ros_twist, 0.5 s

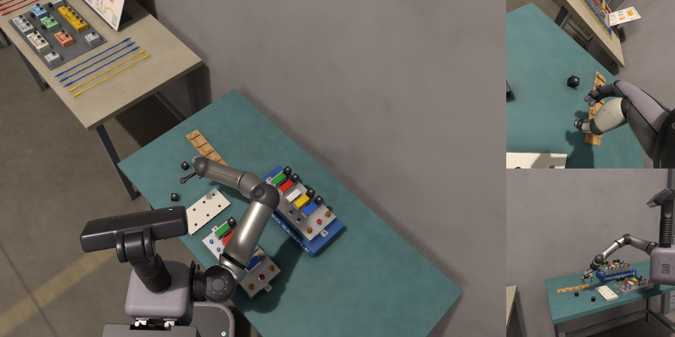R 568 -36 939, -1 -1 -100, 94 34 -2, 35, tips 13 16 104, 20 63 106, 6 63 106, -8 34 55. Base. Camera -231 -223 2323, 51 -2 -86, 2 -100 4

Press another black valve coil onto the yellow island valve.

twist: {linear: {x: 0.099, y: 0.095, z: -0.051}, angular: {x: 0.01, y: -0.01, z: 0.87}}
gripper: {position: 0.035}
thumb: {thumb_x: 0.000, thumb_y: 0.000, thumb_z: 0.000}
index: {index_x: 0.000, index_y: 0.000, index_z: 0.000}
middle: {middle_x: 0.000, middle_y: 0.000, middle_z: 0.000}
ring: {ring_x: 0.000, ring_y: 0.000, ring_z: 0.000}
cmd_vel: {linear: {x: 0.000, y: 0.000}, angular: {z: 0.000}}
